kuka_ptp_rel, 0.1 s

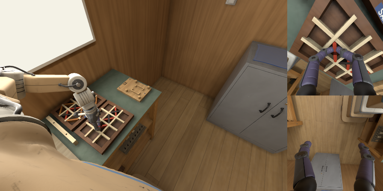R joints -15 133 18 136 -56 26 67, 263 -374 343, 0 0 -100, 0 100 0, 126, tips 0 -74 146, 0 74 147. L joints 28 67 -59 98 -65 -20 -28, 245 436 35, -4 -5 -100, 73 68 -6, 3, tips 0 9 145, 0 -10 146. Torso joints 625. Base. Head 31 49. Camera 81 41 692, 56 34 -75, 52 -85 0

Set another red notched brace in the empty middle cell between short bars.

L: GRIP(0.0)
L: SET_thumb({thumb_x 0.0, thumb_y 14.0, thumb_z 9.0})
L: SET_index({index_x 0.0, index_y -21.0, index_z 17.0})
